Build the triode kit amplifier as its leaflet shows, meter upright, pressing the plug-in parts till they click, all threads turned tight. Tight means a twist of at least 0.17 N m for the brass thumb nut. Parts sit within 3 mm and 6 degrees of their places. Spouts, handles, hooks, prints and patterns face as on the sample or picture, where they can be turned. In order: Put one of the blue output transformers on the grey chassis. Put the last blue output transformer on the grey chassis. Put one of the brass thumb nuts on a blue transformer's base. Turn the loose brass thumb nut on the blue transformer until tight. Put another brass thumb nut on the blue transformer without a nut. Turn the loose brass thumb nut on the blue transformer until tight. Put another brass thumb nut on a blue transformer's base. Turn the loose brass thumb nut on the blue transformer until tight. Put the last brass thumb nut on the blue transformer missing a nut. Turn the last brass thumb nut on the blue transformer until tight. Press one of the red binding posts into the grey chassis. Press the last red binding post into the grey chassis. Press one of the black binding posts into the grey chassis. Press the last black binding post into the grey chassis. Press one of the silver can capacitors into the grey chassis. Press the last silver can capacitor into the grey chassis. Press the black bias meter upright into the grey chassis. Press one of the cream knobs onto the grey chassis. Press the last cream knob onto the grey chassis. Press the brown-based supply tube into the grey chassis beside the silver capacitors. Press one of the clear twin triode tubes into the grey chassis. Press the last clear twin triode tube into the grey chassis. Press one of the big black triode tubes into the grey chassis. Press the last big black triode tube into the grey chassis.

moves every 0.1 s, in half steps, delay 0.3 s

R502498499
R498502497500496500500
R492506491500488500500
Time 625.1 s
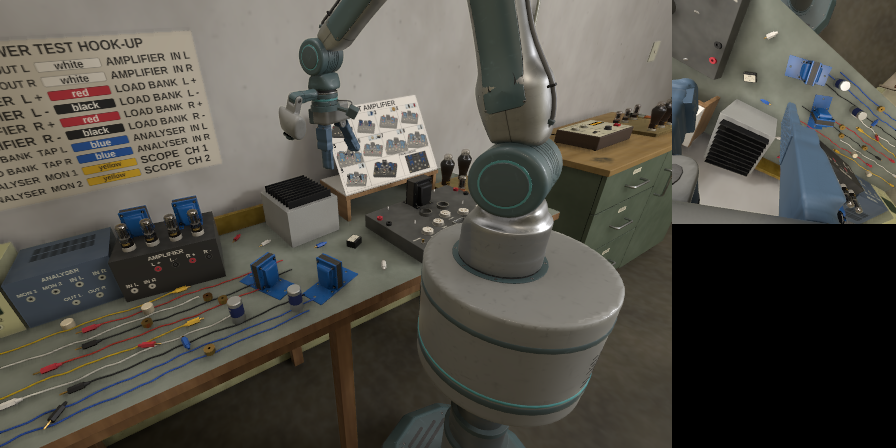C529 R491578456501600499433500426090e553463405

R481516486500476500500
R469526482500462500490
R457536476500450500500
R448544469501440502500
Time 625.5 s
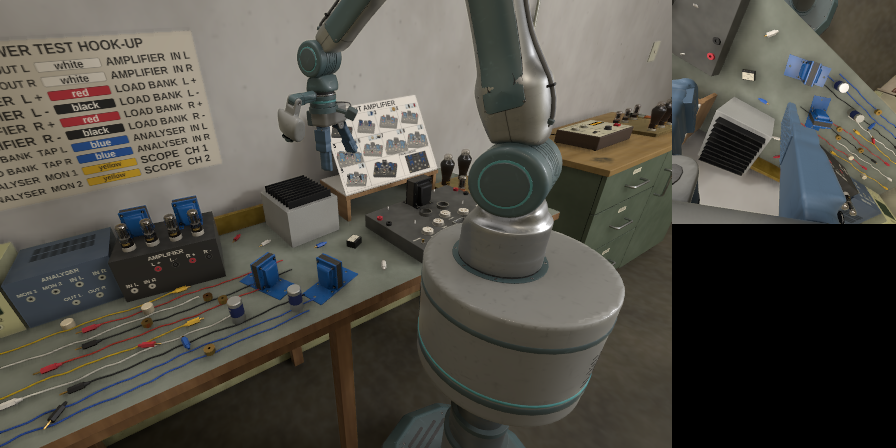C529 R489579455501600499438500422090e552463406

R445548467501436502500
R443548466500434500500
R443548466500434500500
R445548467499434503500
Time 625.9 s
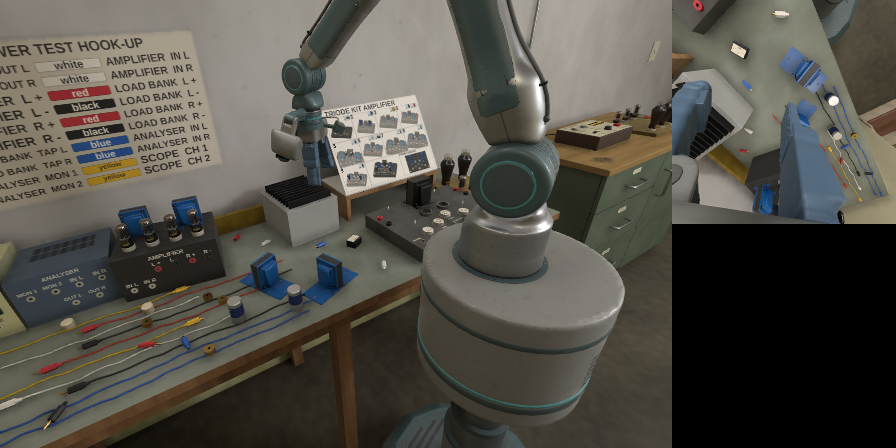C529 R480588450501600500473500404080e544466408

R446548469499434503500
R446550469499434503500
R446554469501436502500
R447556468500436500500
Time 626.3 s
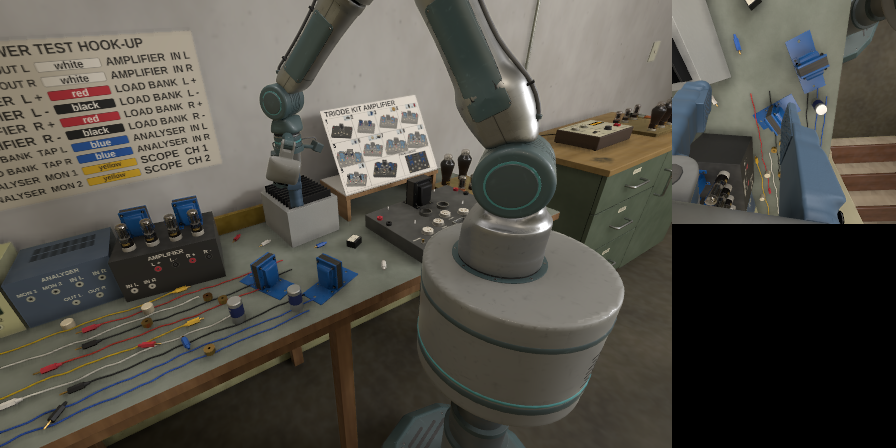C529 R467599443501600500522500402080e532471410

R451558470498440501500
R456562474499446503500
R468560481499460503500
R481554489501476502500
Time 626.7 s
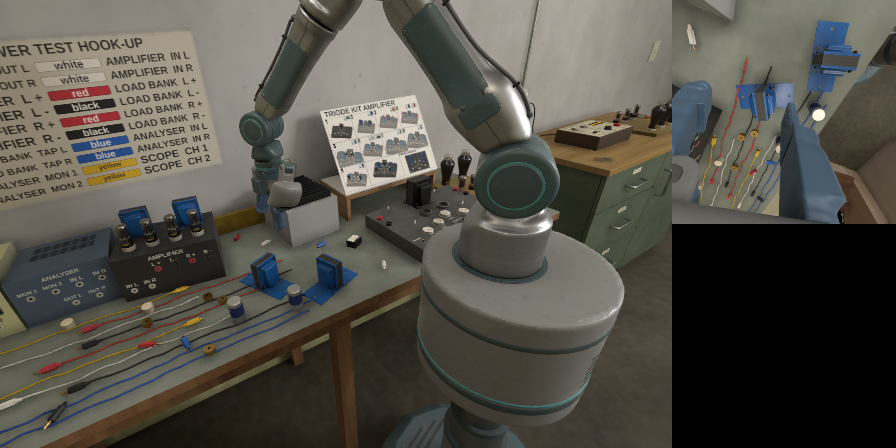C529 R455612436501600500565499424080e519479411

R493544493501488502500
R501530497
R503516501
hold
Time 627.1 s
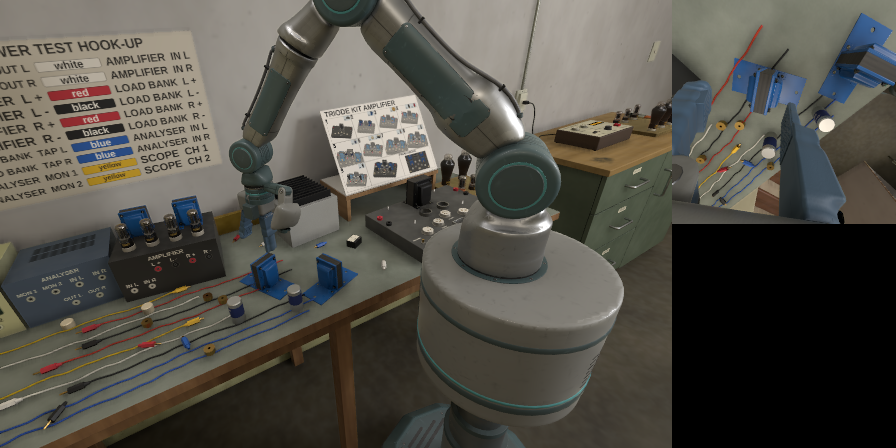C529 R449625433501600500583500444080e508487412

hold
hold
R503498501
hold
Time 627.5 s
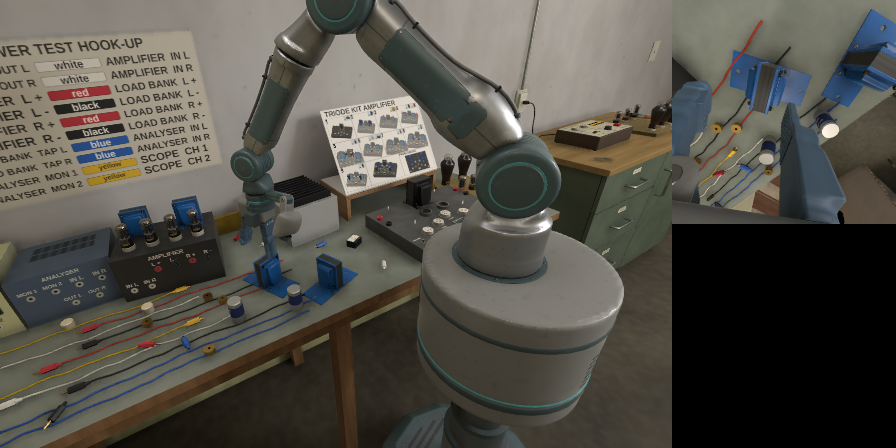C529 R448628433500600500583500444080e506490412

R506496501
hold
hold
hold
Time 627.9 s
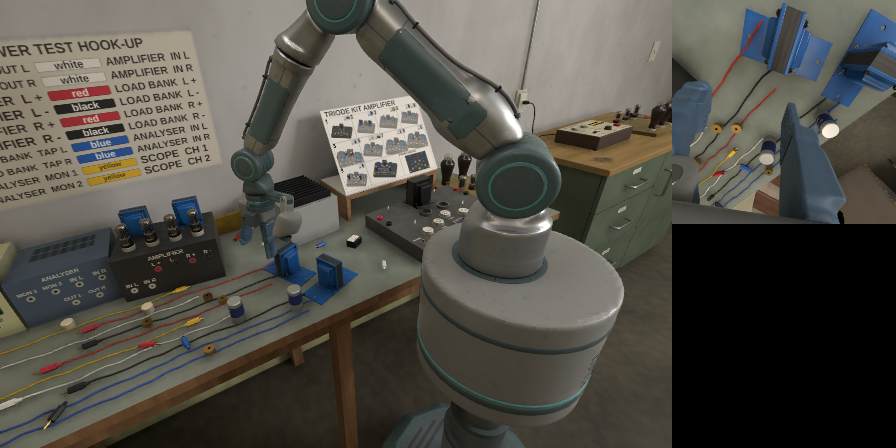C529 R448628433500600500583500444080e506490412

R509494506
R520488516
R533480528500502500500
R543474539
R547476545500502500500
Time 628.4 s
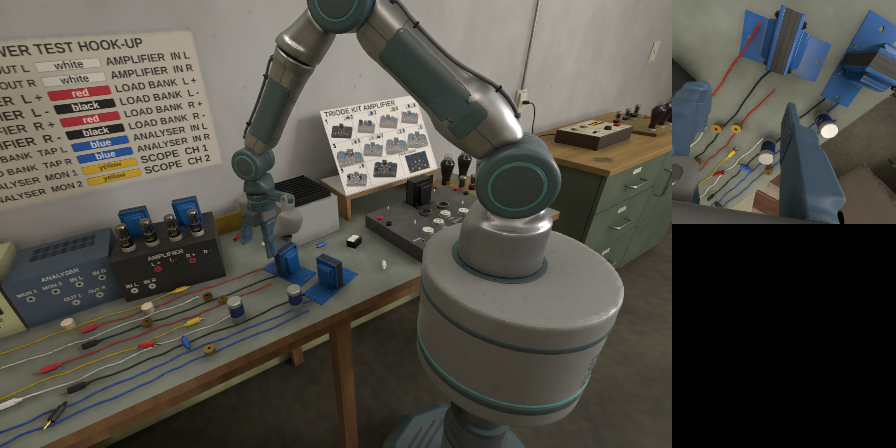C529 R449628433500600500583500444080e506489413

R546484544500502500500
R536502532
R522518519500502500500
R510522508
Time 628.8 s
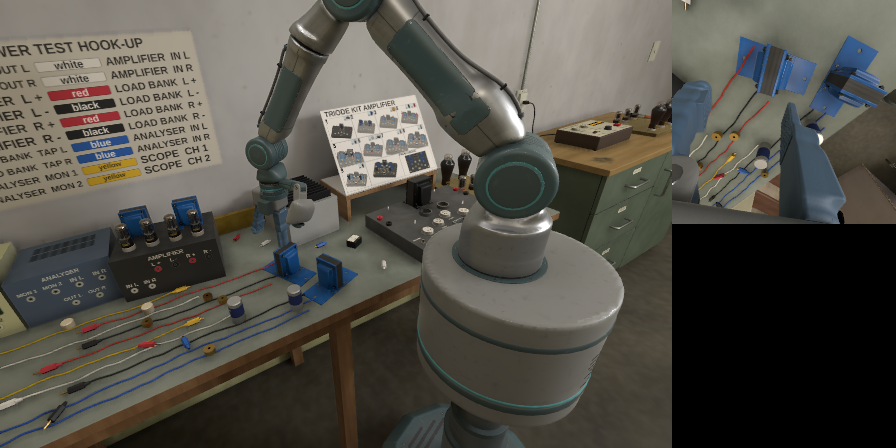C529 R458623442500600500582500443080e514485417

R504518502
R503510498
hold
hold
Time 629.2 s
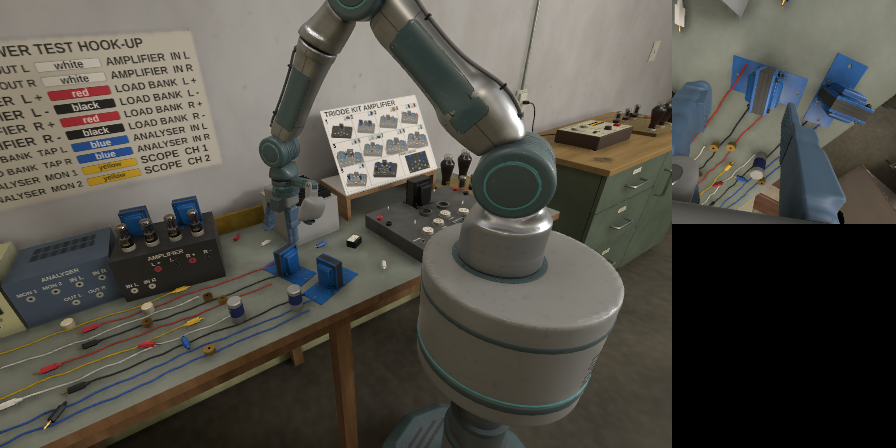C529 R462626446500600500582500442080e513486420

hold
hold
hold
hold
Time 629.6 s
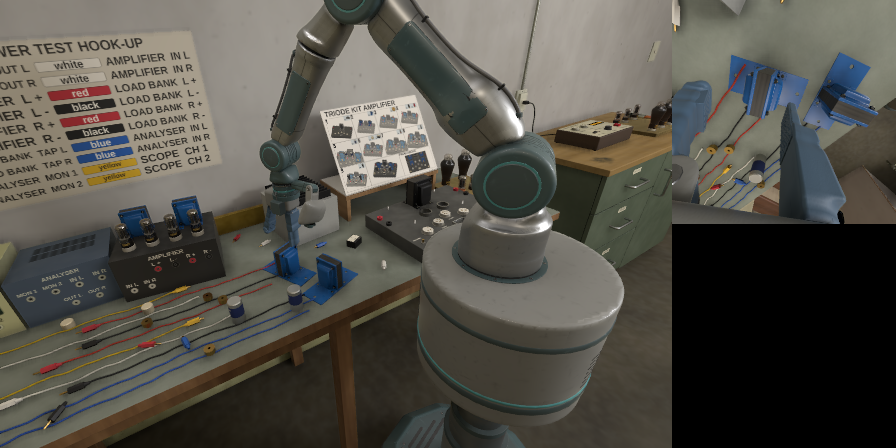C529 R462628446500600500582500442080e513487420

R500496500
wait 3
R504504499500502500500
R504514499
R503528501
R503540501
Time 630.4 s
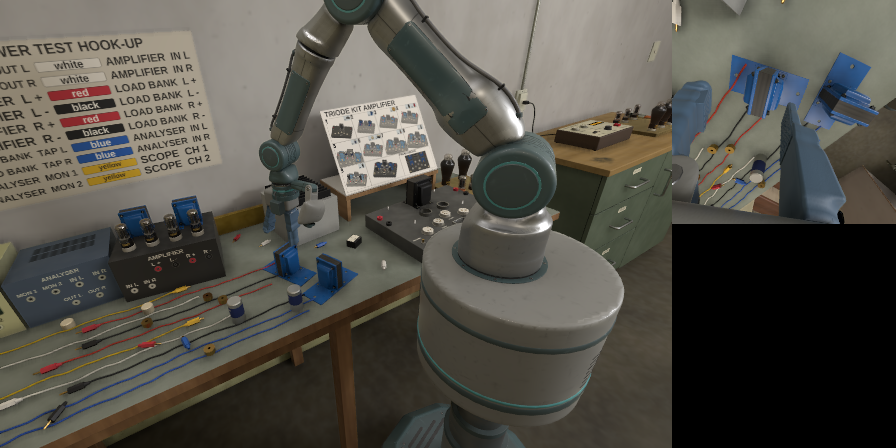C529 R462628446500600500582500442080e513487420

R503548501
R503550501
R502544499
R502536499
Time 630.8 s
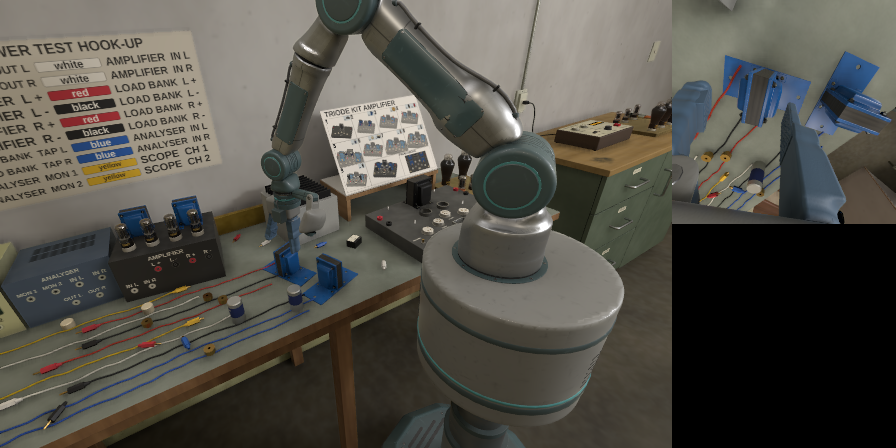C529 R462635446500600500581500442080e509490421

R498524501
R496514505
R498504504
hold
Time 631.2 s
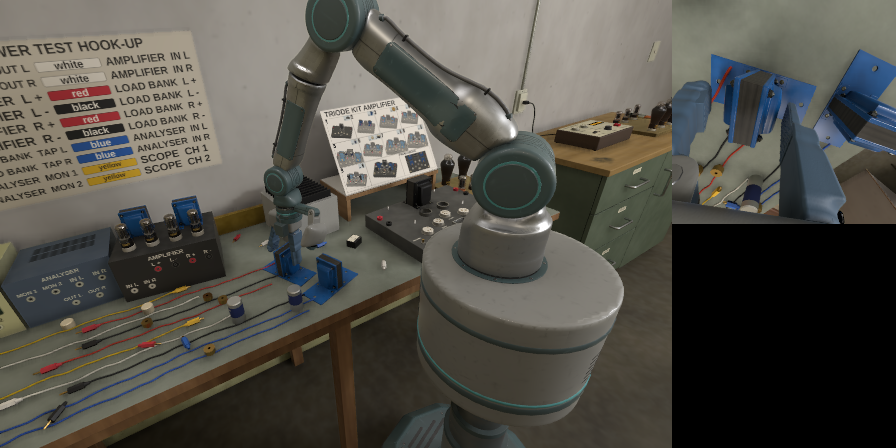C529 R462645446500600500581500442080e504497424

hold
R502498499500500500496
hold
R501498502
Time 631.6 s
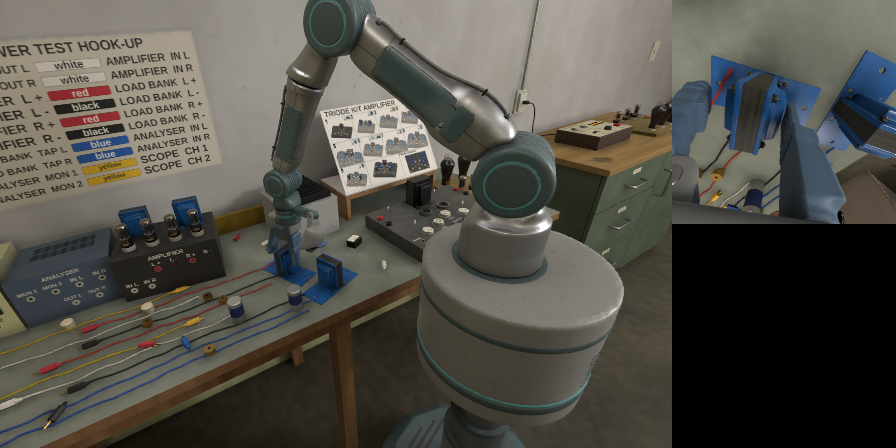C529 R461646446500600500581500442080e503499425

hold
R503498501500500500460
R502498499500500500460
R503498498500500500460
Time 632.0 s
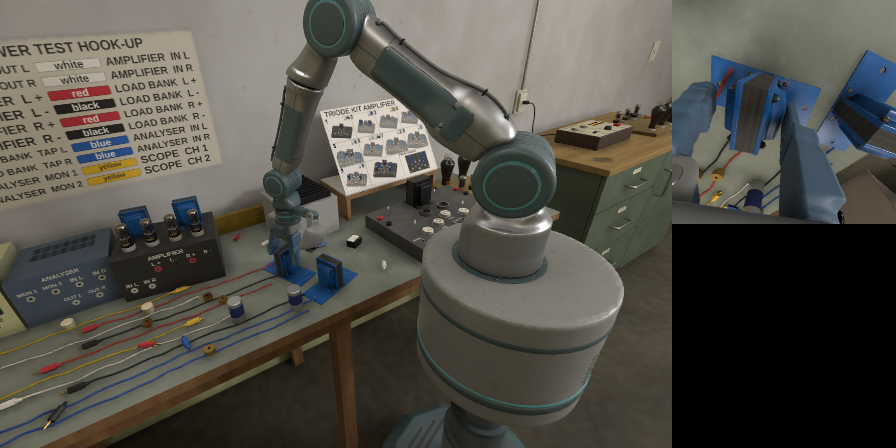C529 R461646447500600500581500442076e503499425

R502498499500500500490
R502498499501500502490
R502498499501500502490
hold
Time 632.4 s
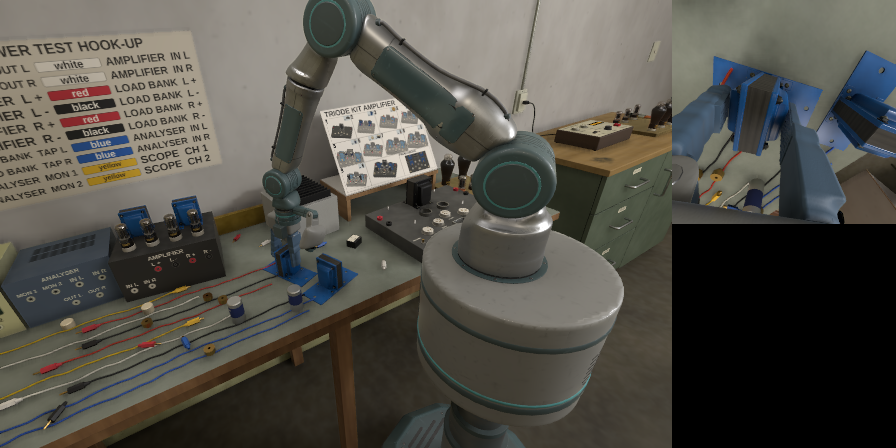C529 R461646447501600500581499442062e503499425

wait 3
R501486502
R501470502
R501440502
R501412502
R511384505502502503500
R522378512502504503500
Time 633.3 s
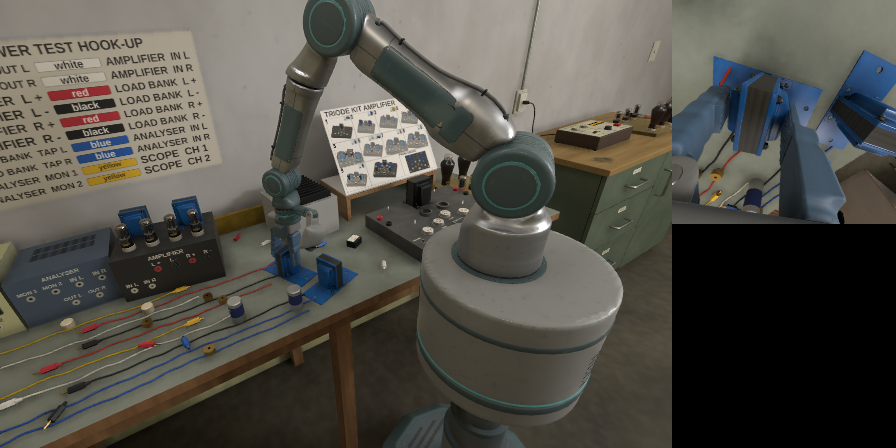C529 R461645446502600499581498442061e504498425

R543392524502506503500
R565416536502508503500
R582436547502508503500
R589450551501510502500
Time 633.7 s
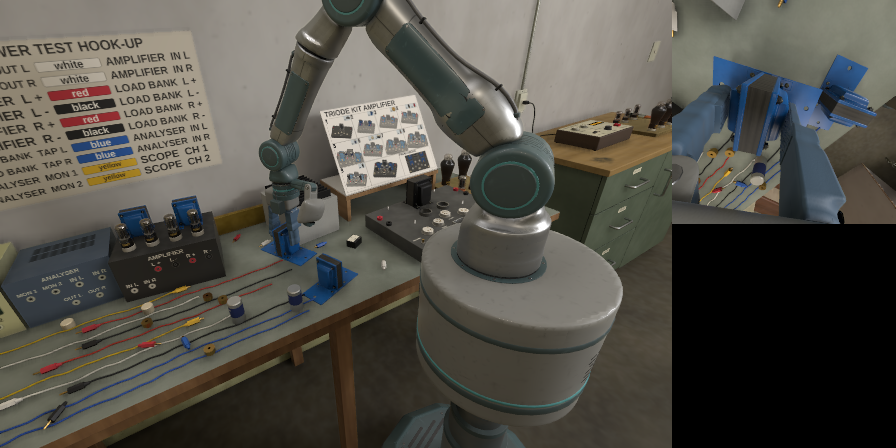C529 R463625447501600499580499440061e514485420

R593466553503512501500
R596476554504512502500
R598482553504510502500
R598484553503510501500
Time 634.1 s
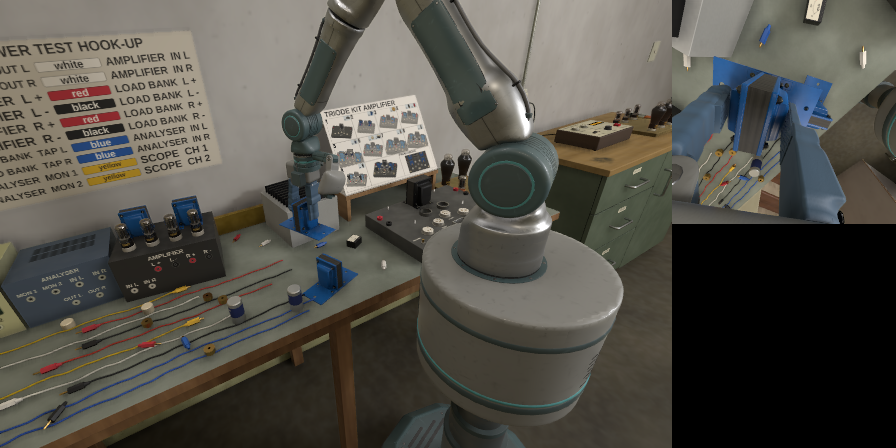C529 R481612458501600498576498434061e532475421

R599488554503512501500
R597490555504512502500
R598492553504512502500
R596490554503512501500
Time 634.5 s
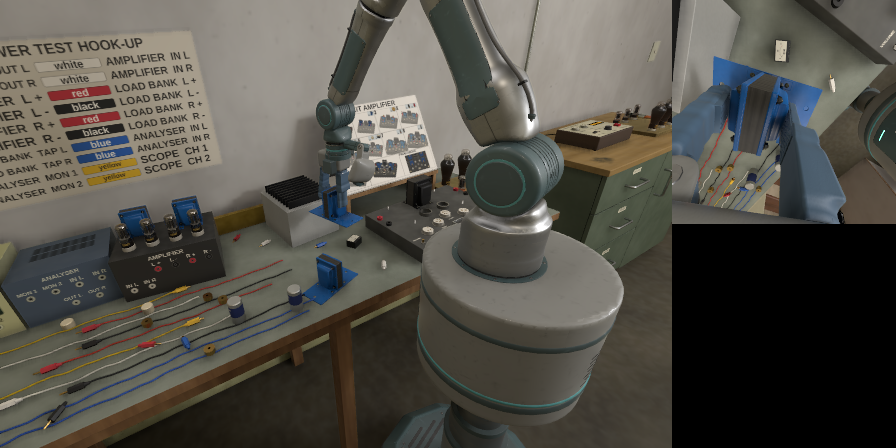C529 R499611468501600499571499429061e540472424

R598492553503510501500
R596496554506510501500
R594500550506512501500
R592504547503512501500
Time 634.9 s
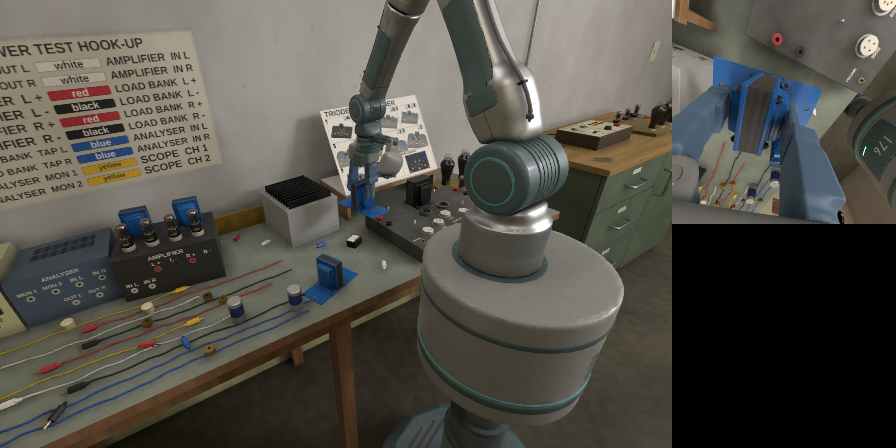C529 R522611481500600498563498422061e552472431

R581508542503508501500
R568512537504506499500
R545518525506506501500
R527524516
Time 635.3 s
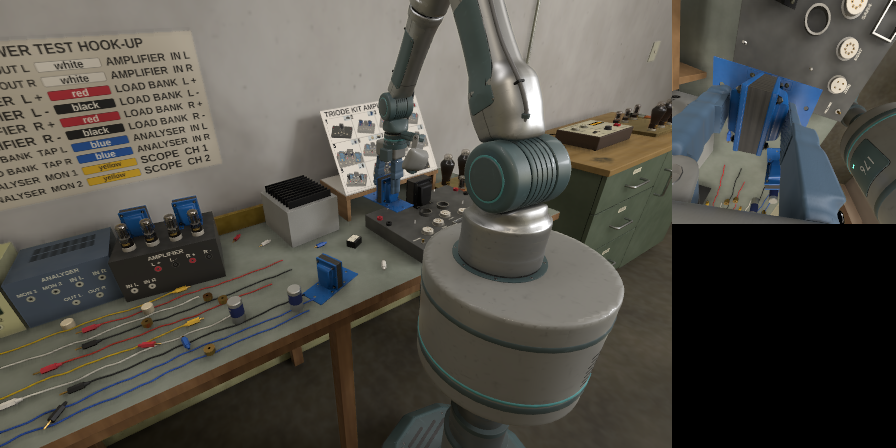C529 R540614490500600498557499418061e558473437

R512522507
R504514502
R499502498
hold
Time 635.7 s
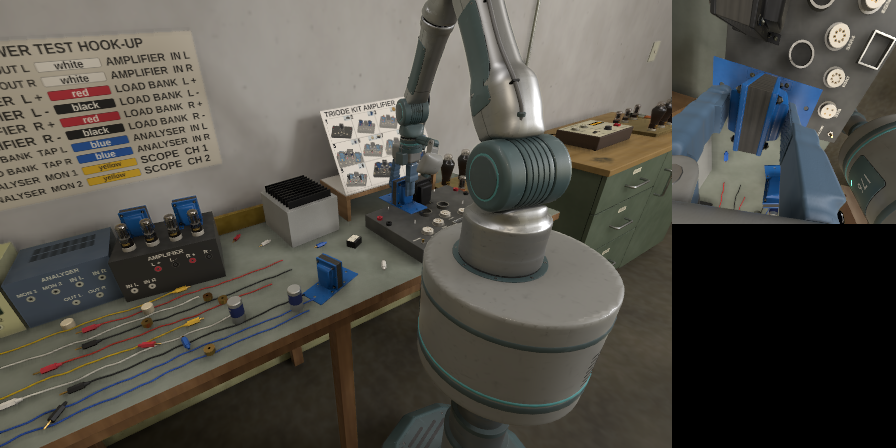C529 R550620496500600499554499416061e562477444

hold
hold
hold
hold
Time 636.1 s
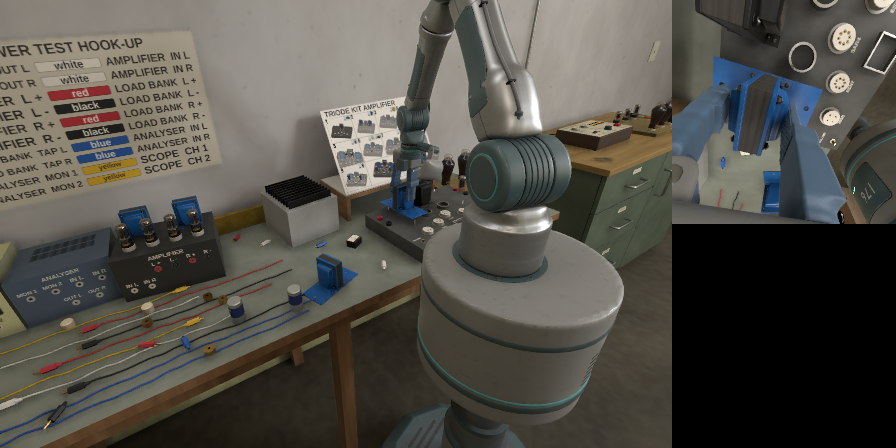C529 R551624497500600499554499416061e562479447

R499486498504500502500
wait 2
R499488496504500502500
hold
R499488498
R496494501504502502500
R493500500
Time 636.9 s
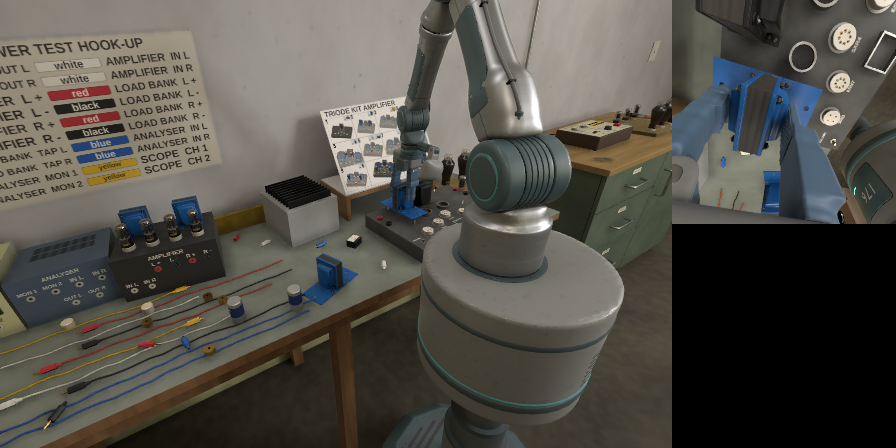C529 R551624497500600499554500416061e562479447

R493502500
R496498501
R497494499
R499490498
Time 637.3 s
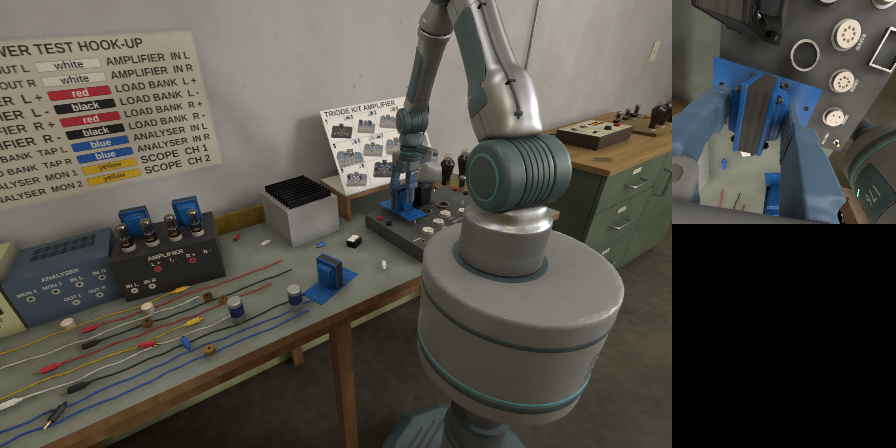C529 R550626497500600500553500415061e561481448

hold
hold
R502492499
R502496499
R499498498
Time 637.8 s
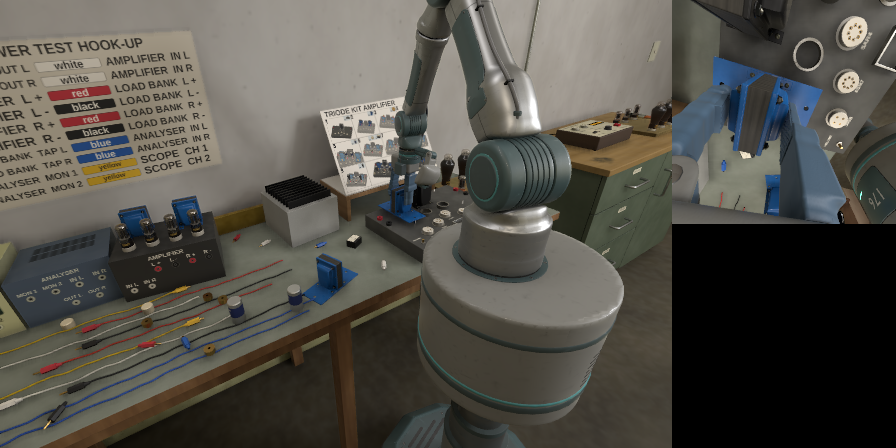C529 R549627497500600500553500415061e561481449

R499498498
hold
hold
hold
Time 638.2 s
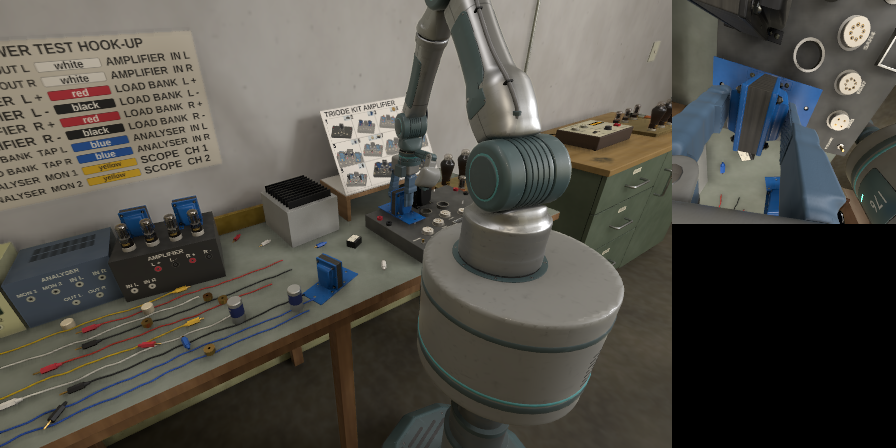C529 R549629497500600500553500415061e561482450

hold
R499492498
R499498498
R499498498
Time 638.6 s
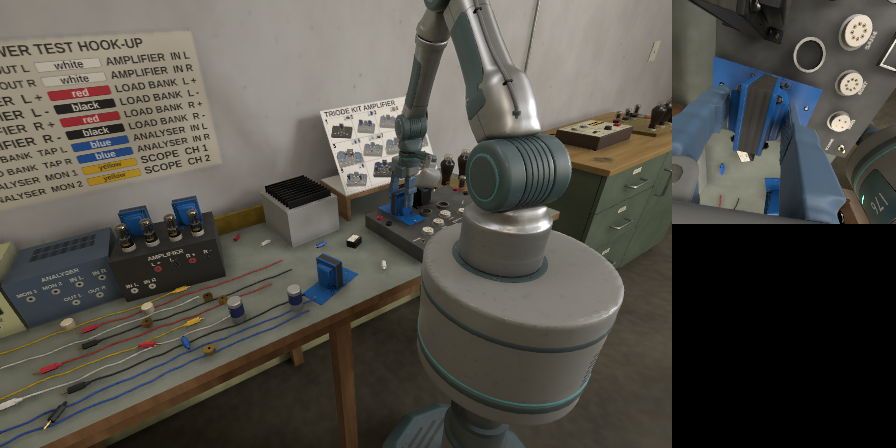C529 R549630497500600500553500415061e561483451

R501496497
R501492497
hold
hold
